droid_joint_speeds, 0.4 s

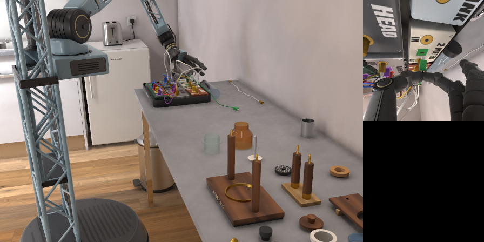R joints -39 60 -5 85 -41 64 70, 707 251 100, 14 -70 -70, 98 -1 21, 0, tips 0 -12 159, 30 95 176, 0 6 162, -30 95 176. Torso joints 577. Base. Camera -250 -1659 599, 41 85 -33, 90 -44 -3

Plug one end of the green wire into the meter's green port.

[-0.01, 0.03, 0.00, -0.02, 0.01, 0.01, 0.01, 1.00, 0.000, 0.000, 0.000, 0.000, 0.004, -0.002, 0.000, 0.000, 0.000, 0.000, 0.003, -0.001, 0.000, 0.000, 0.000, 0.000]
